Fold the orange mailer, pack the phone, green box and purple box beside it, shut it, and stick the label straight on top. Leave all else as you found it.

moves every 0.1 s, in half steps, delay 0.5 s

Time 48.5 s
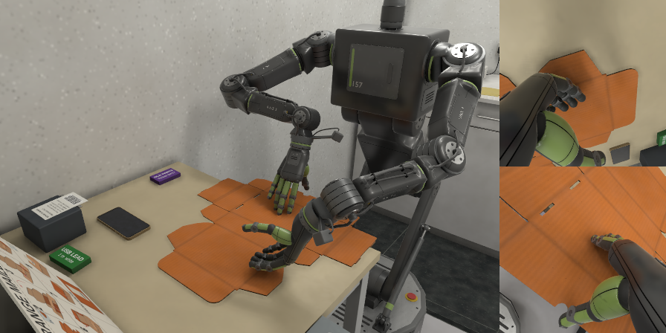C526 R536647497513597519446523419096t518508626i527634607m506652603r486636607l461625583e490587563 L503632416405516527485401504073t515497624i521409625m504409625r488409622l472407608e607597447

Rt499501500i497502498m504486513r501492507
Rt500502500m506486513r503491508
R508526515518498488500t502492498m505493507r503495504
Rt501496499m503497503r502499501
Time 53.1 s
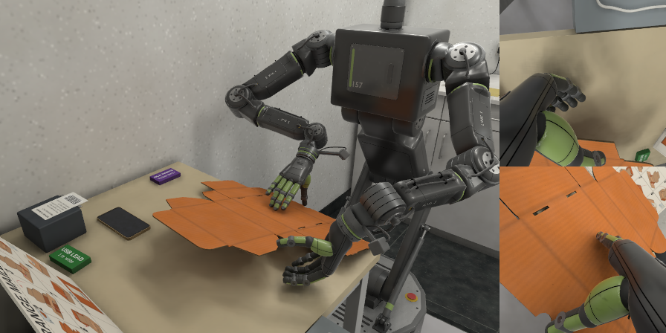C526 R531653492479596483451475417096t529491624i522641601m504649606r484635607l461625583e494597568 L520632404402516509484401502073t515497624i521409625m504409625r488409622l472407608e626602443

Rt504499500 L460498526500510500500
L447498533500514500500
Rt503499500 L445496532500514500500
Rt503500500 L447496533500514500500
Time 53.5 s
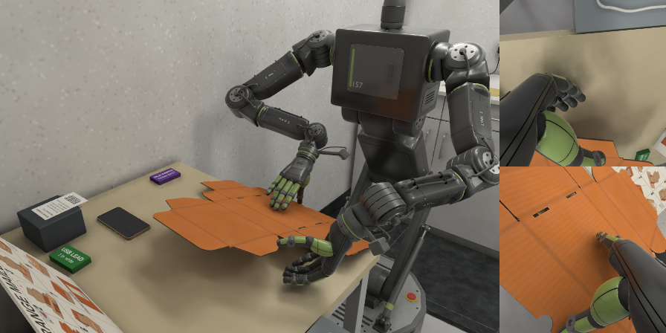C526 R531653492479596483451475417096t512493623i522641601m504649606r484635607l461625583e494597568 L520632404402516509484401502073t515497624i521409625m504409625r488409622l472407608e626602443

R501498502501500498500t504500500 L452498530500512500500
R500492500511500491500 L472498519498508499500
R499484498519500483500t503500501 L492496508
R499480498525500478500t503500501 L501496502500500500500
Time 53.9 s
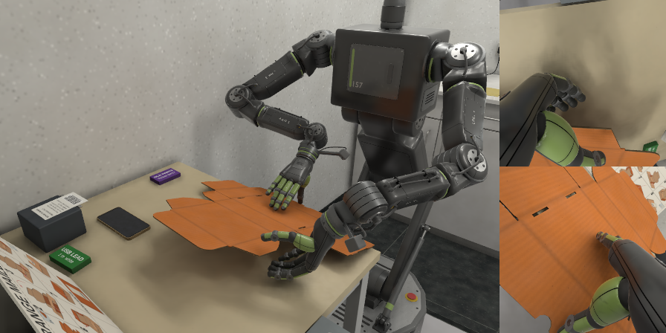C526 R531653492479596483451475417096t516492623i522641601m504649606r484635607l461625583e494597568 L509632410403515518485401503073t515497624i521409625m504409625r488409622l472407608e615599445

R500480500527500478500t498500500
R501480504527500478500t494500500m501499501e487464486
R504480507527500476500t493501499m502498502
R507482512527500478500m502496505r500499501
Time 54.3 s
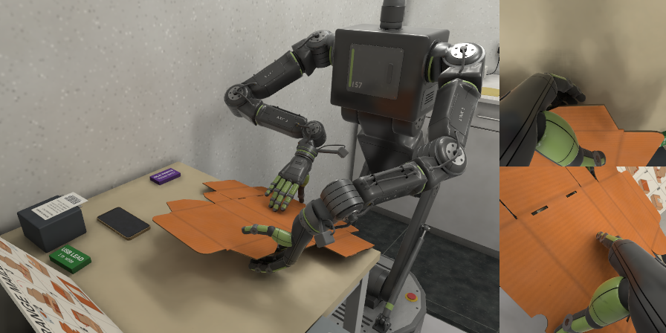C526 R531652492486599491449485415096t520491623i522641601m504650606r484635607l461625583e493595567 L502632414404516524485401504073t515497624i521409625m504409625r488409622l472407608e608597447

R510488517526500480500t498500500m502492508r500498501
R513500520521500483500m502488512
R515514521518500488500
R515528521515500492500m501486513
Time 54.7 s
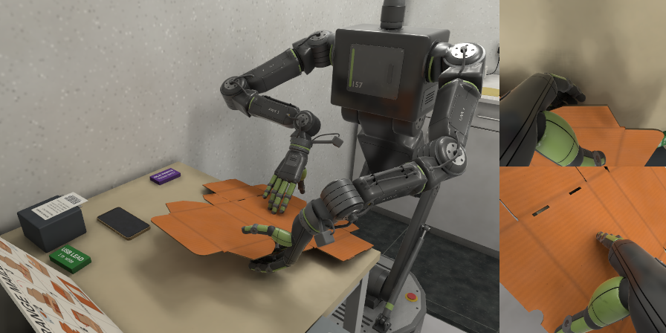C526 R532648493503599510449510415096t516491624i522641601m504653603r484636606l461625583e490588565 L502632414404516524485401504073t515497624i521409625m504409625r488409622l472407608e608597447

R515538521512498493500m501487513r500501500 Ll500502501
R514536518512498493500m501487513r501499502
Rm502487513r502496505 Ll500504501
Rm503487514r503492507
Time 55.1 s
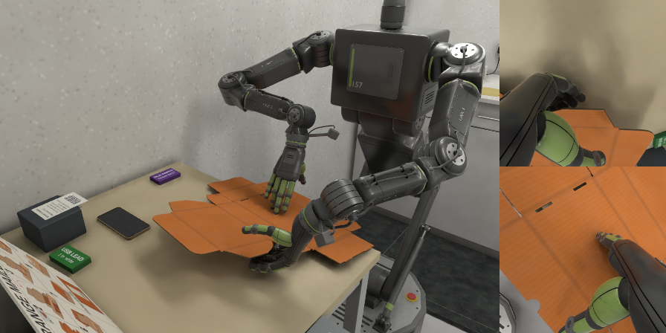C526 R534646496514597522450526417096t514492624i522641601m504654602r484634607l461625583e489585564 L503632414404516524485401504073t515497624i521409625m504409625r488409622l472406607e608597447

Rm504487514r504488510 Ll500504501
Rm504487513r504489509 L498498501t500504500i500496500m500496500r500496500l500499500
Rm504487513r504488509 L483498510501508498500t500515499i500485499m500484501r500488500l500491496
Rm504487513r504490508 L467496520500516500500l500491496
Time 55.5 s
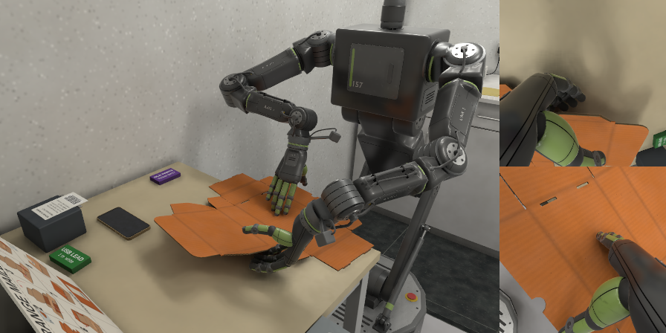C526 R535648497512597522450525417096t514492624i522641600m503656599r483639604l461625583e490587564 L503632414404515524485401504073t515497624i521409625m504409625r488409622l472406607e608597447

Rr503491507 L461490527496520501500m500490500r500492500l500492495
Rm503487513r503492506 L465486528491518502500r500495500l499495497
Rm502487513 L474480528486516506500r500497500l499496498
Rm502487513r502493505 L483472524478516511500l498497498
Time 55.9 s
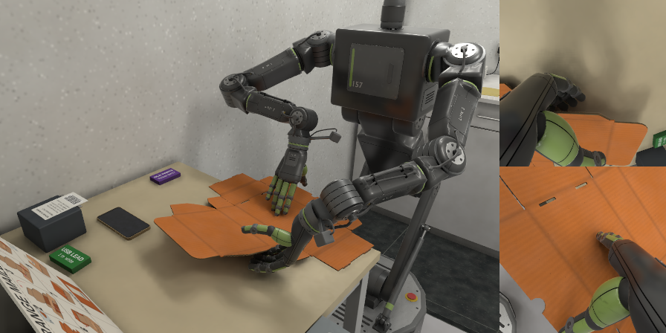C526 R534648497512597521449524417096t514492624i522641601m505655600r484638605l461625583e490587564 L501632415405516526485401505085t515503625i521403626m504404625r487404622l473402606e605596448

Rr502492505 L489464524474514511500r499501501l498499499
Rr502491506 L491454525473514513500r499503502l498500500e525506484
Rm504487513r503489508 L491446525473516513500r499505502e521500485
Rm505487513 L493440525472518511500m500502500l500502501
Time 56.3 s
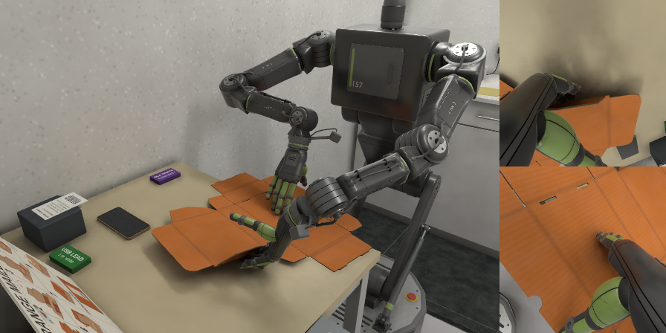C526 R534648497512597521449524418096t514492624i522641601m504654601r484637606l461625583e490587564 L495630420409516538489402514096t515512623i521394624m504394626r488391621l473394601e598591450

Rm506487513r504492507 L496436530474518511500r500507502
Rm507487513r504493506 L499432533476518510500r501507502l500503502
Rm508487513r505494506 L508430538481518507500r501507502l500503502
Rm509487513r506493506 L515428542486520506500r501508502
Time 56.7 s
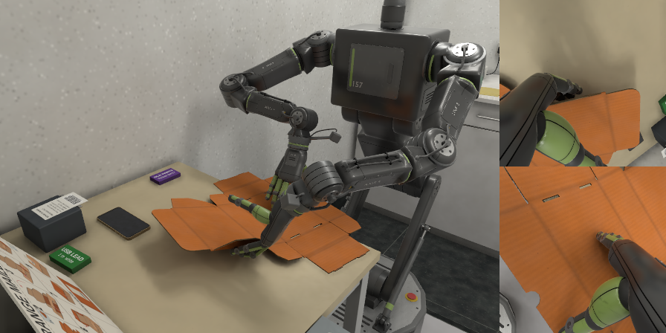C526 R534648497512597521449524418096t514492624i522641601m503655601r483636605l461625583e490587564 L493621424413517546500406535096t515512623i521394624m504392625r487389621l471391599e603592447

Rm509487513r506492507 L522432548488518505500m500502500l501503502
Rm509487513r506488509 L529436554491518502500m500501500r501509502l501503502
Rr505487510 L538444558494516498500l501504502e526486482
R513524514m507487513r504488509 L546450559497514497500m500499500l501506503
